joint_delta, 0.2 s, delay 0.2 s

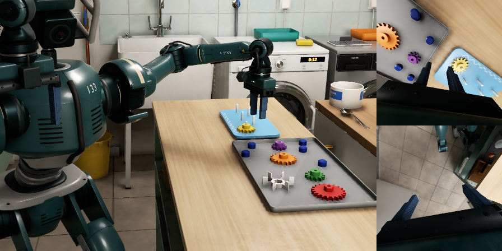R joints 157 45 -121 103 -44 102 -131, 350 -226 294, 0 0 -100, 0 100 0, 110. L joints 78 119 -69 97 -83 100 -125, 191 630 100, 0 0 -100, -97 25 0, 39. Torso joints 264. Base. Camera 1223 -627 603, -70 64 -32, 68 74 0

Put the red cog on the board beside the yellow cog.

L456347570484480521687500 B500500500
